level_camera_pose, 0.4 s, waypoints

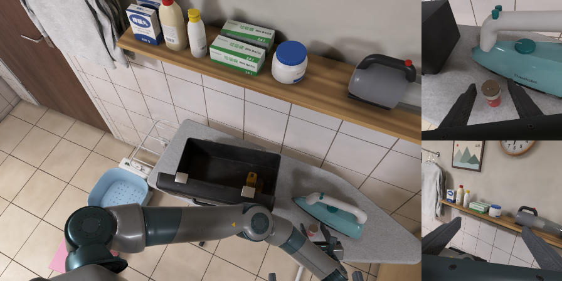R 130 614 80, 0 7 100, 100 -4 0, 128. L 294 1299 360, -1 65 76, 100 1 1, 66. Camera 2216, -6 86 51, 100 7 0
R532654270500507600600496500128 L573825340499565576600501501066

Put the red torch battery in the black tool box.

R533654270 L574825340499565576600501501032
